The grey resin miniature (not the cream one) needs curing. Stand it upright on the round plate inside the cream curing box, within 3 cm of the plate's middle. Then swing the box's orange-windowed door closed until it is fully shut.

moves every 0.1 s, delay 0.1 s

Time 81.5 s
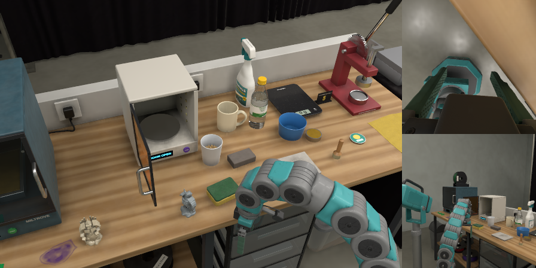C542 R534752410500600500541500591080e588680384

hold
R500497500
R500491500e500491500
R501483500e501482500
R501477500e500478500
R500473500e499478500
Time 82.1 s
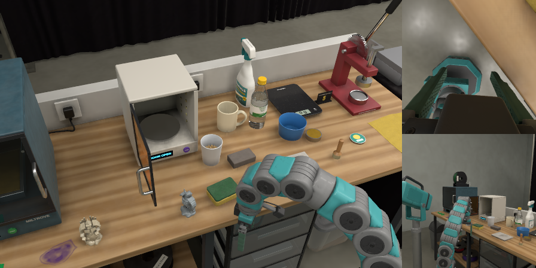C542 R534746410500600500541500591080e588676384

R500475501e499479500
R500481501e500480500
R501481500e500480500
R501480500e500480500
R500483500e500481500
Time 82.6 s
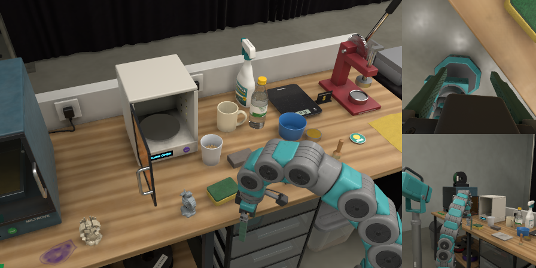C542 R534733410500600500541500591080e588664384

R500490500e500485501
hold
hold
hold
hold
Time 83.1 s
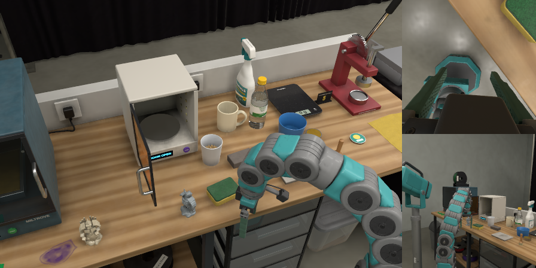C542 R534730410500600500541500591080e588658384

hold
R498495501501500502500
R494491502502501505500
R490488503504502509500
R487486504506502512500
R485486505507502515500
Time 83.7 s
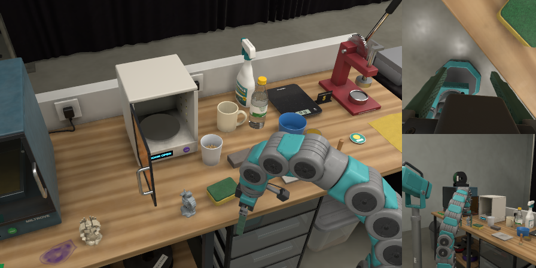C542 R532727411493600503542500591080e591658382

R484488506507503515500
R483491506507503515500
R482493506508502516500
R483493506509502516500
R484494505508503515500
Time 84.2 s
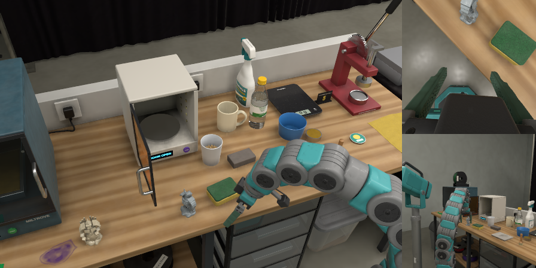C542 R522721414466592518546500589080e601658376

R483495506508503516500
R484496506509503516500
R484497506509502515500
R483498506509502515500
R484496506509503516500
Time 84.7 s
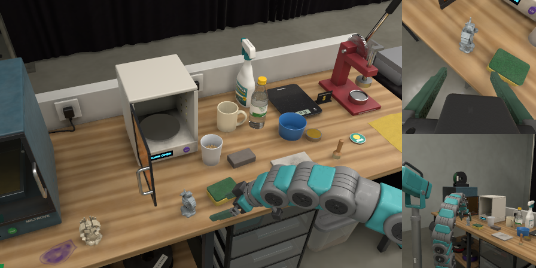C542 R514718416445577533551500586080e607662367

R485497505509503515500
R486497506509502514500
R487498506508501512500
R491498504506501510500
R494499502504501507500
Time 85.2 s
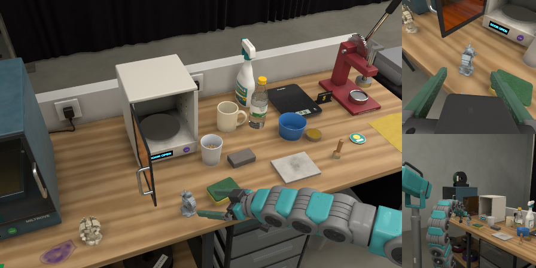C542 R504717419429552547555500583080e606667357

R497499502
hold
hold
hold
hold
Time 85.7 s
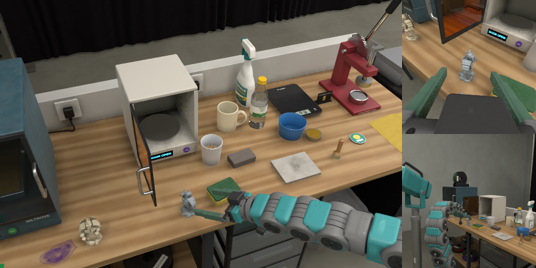C542 R503716420426546550556500583080e605668355

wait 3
R494504505
R486509510
R477514515
R471517519
R472517519
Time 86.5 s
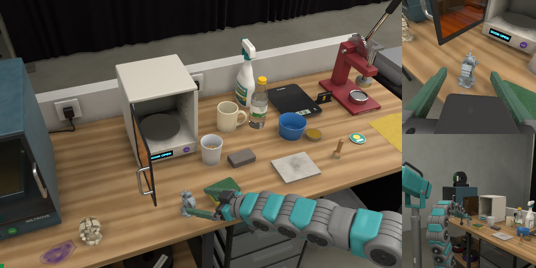C542 R495721425426546550556500583080e597668359

R476515516501500501500
R481510513
R486507510
R493504506
hold
